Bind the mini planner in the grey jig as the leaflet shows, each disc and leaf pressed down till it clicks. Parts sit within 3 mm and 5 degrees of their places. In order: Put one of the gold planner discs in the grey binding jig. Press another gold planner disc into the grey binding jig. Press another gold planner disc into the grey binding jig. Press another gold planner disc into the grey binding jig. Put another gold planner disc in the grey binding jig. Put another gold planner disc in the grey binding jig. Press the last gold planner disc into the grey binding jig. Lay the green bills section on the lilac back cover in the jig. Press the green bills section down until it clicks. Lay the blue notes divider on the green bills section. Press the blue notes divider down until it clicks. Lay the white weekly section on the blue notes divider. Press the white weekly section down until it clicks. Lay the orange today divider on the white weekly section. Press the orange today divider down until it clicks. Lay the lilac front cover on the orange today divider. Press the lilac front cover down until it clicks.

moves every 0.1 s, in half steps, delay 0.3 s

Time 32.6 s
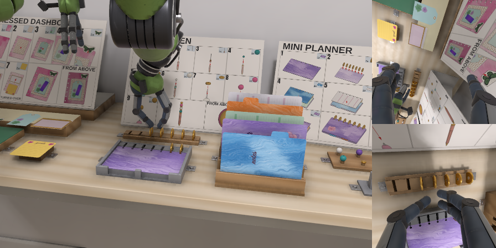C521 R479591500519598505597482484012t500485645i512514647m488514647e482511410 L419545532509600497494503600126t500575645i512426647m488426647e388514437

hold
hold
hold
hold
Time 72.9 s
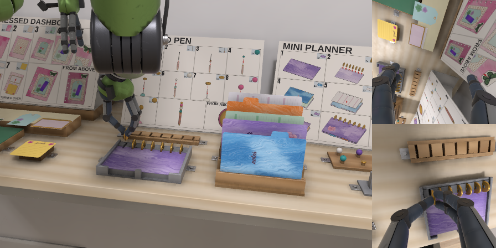C521 R461591482517598506597484482000t500493644i512507646m488508646e478519391 L419545531509600497494503600126t500575645i512426647m488426647e388514437

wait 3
R502502498500498500500
R501506496498494500500
R503516495498492500500
R503524495498492500500
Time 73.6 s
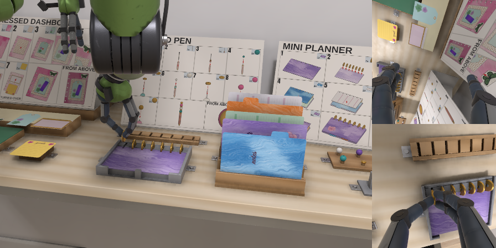C521 R460592482517598506597484482000t500493644i512507646m488508646e478519391 L419545531509600497494503600126t500575645i512426647m488426647e388514437

R504530497
R504534497
R502532498
R502528498t500525485i500476486
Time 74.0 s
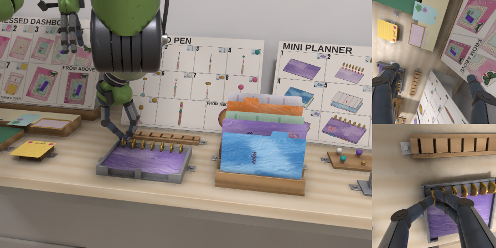C521 R460594482517598505598484486000t500493644i512507646m488508646e478519392 L419545531509600497494503600126t500575645i512426647m488426647e388514437

R504524497
R504524497t500526484i500476487
R504524497
hold
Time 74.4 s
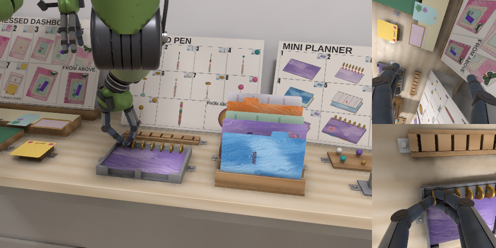C521 R460598482516598506598485486000t500493643i512508646m488508646e478518393 L419545531509600497494503600126t500575645i512426647m488426647e388513437

R503514495
R503504495
R503496495
R503490495
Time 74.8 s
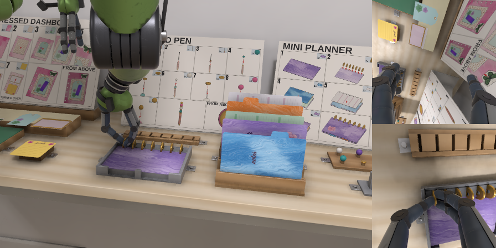C521 R460598482516598506598485486000t500494642i512509646m488509646e478518394 L419545531509600497494503600126t500575645i512426647m488426647e389513437

R503490495
R501490496
hold
R502494498
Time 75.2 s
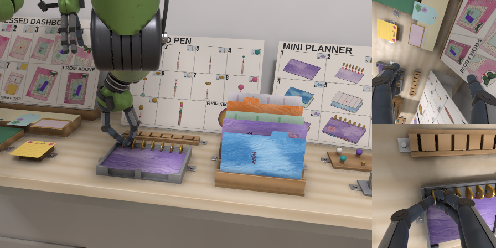C521 R460598482516599505598484486000t500493643i512508646m488508646e478518393 L419545532509600497494503600126t500575645i512426647m488426647e389514437

hold
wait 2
R502504498
R502510498t500520488i500482491m500483492
R502510498t500507497i500494498m500494498
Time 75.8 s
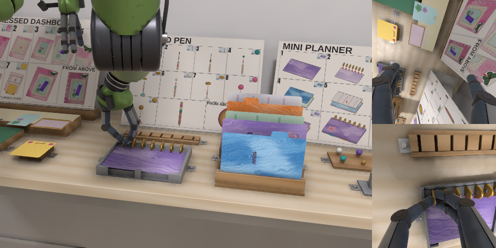C521 R460597482516599505598484486000t500493643i512508646m488508646e478518393 L419545532509600497494503600126t500575645i512426647m488426647e388514437

Rt500499500i500501500m500501500
Rt500498500i500502500m500502500
Rt500497500i500503500m500503500
Rt500497500
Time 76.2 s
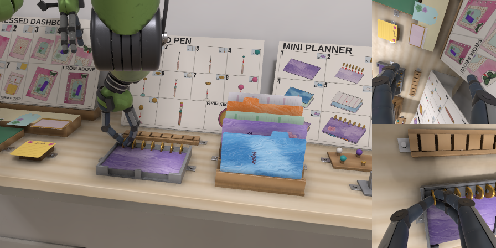C521 R460598482516598505598484486000t500492644i512509647m488509646e478518393 L419545531509600497494503600126t500575645i512426647m488426647e388514437

Ri500502500m500502500
Rt500497501m500503500
Rt500497501
R501492496t500496502
R507480495502502500500m500504501
R525460491502512502500
R546440485503524504500i500502500m500501501
R581426477503540506500t500501500
